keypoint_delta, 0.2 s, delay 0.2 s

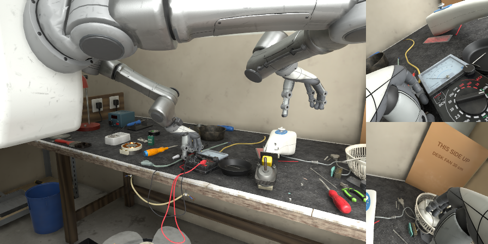R 359 146 838, 12 98 17, 95 -16 28, 98, tips 9 -6 134, 25 108 135, 6 108 135, -11 109 131. L 36 375 1016, 12 98 -13, -74 0 -67, 9, tips 17 -32 122, 18 -69 124, 7 -47 80, -11 -43 71. Camera 389, 0 22 98, 100 1 0

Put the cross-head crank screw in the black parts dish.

R500500500504499501496501499t500500500i500500500m500500500r500500500 L504507500490501510486501500t500500499i500501500m500500500r500500499
